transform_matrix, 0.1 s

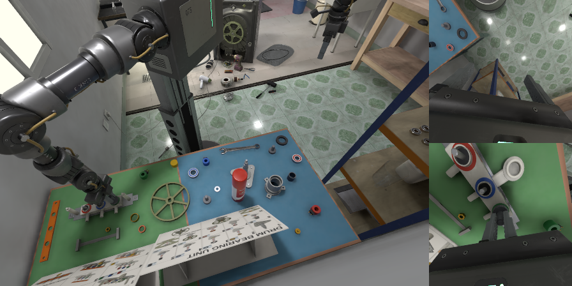R 9 -636 64, 0 0 -100, -46 89 0, 14. L 563 287 384, 0 0 -100, 0 100 0, 110. Base. Camera 589 -645 852, -34 48 -81, 86 50 -6
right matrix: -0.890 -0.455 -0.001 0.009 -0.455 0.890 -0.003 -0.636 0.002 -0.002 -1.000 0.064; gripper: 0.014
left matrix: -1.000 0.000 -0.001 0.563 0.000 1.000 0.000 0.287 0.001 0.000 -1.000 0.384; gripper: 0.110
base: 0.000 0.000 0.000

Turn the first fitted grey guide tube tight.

right matrix: -1.000 -0.001 -0.002 0.009 -0.001 1.000 -0.002 -0.636 0.002 -0.002 -1.000 0.064; gripper: 0.000
left matrix: -1.000 0.000 0.000 0.564 0.000 1.000 0.000 0.288 0.000 0.000 -1.000 0.384
